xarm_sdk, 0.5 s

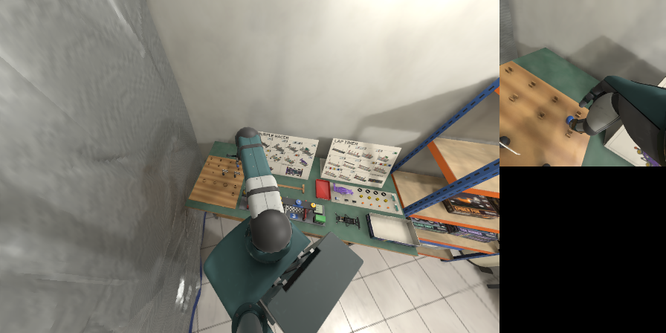R 633 -300 88, 16 22 -96, 62 -78 -7, 18, tips 15 24 124, 16 70 125, 6 44 75. Base. Camera -3 125 1053, 45 -38 -81, -65 -76 0
arm.set_servo_cartesian([633.4, -300.0, 88.1, -175.9, -15.2, 37.7])
arm.set_gripper_position(158)
arm.move_thumb(15.2, 23.9, 124.1)
arm.move_index(15.6, 69.7, 125.2)
arm.move_middle(6.2, 43.7, 74.6)
base.move(0.0, 0.0, 0.0)

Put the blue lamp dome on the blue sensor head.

arm.set_servo_cartesian([640.0, -303.7, 57.3, -176.2, -15.8, 37.6])
arm.set_gripper_position(162)
arm.move_thumb(14.9, 23.8, 124.2)
arm.move_index(15.6, 70.0, 125.2)
arm.move_middle(6.1, 43.8, 74.1)
